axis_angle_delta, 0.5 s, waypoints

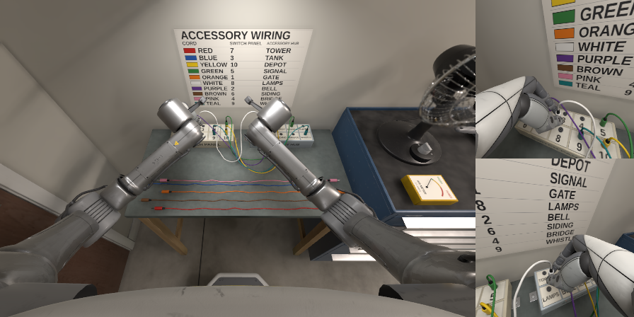R 721 -86 130, 28 36 -89, 79 -61 1, 0, tips 17 39 135, 18 61 136, 7 48 68, -11 47 60. L 719 160 129, 28 -37 -89, -80 -60 0, 0, tips 17 -40 135, 17 -62 136, 7 -49 67, -11 -46 60. Base. Head 0 54. Camera 130 1 703, 58 0 -82, 0 -100 0

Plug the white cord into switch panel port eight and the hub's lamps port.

right position: 0.0 -0.1 -3.6; rotation: 0.81 -0.48 -0.33 3.0; gripper: 0.1; thumb: 0.1 1.1 -0.3; index: 0.1 -1.2 -0.4; middle: 0.0 0.0 0.0; ring: 0.0 0.0 0.0
left position: -0.1 0.0 -3.5; rotation: -0.82 -0.48 0.32 3.1; gripper: 0.0; thumb: 0.2 -0.9 -0.3; index: 0.2 0.9 -0.3; middle: 0.0 0.0 0.0; ring: 0.0 0.1 0.1
base: 0.0 0.0 0.0
head: 0.2 0.0
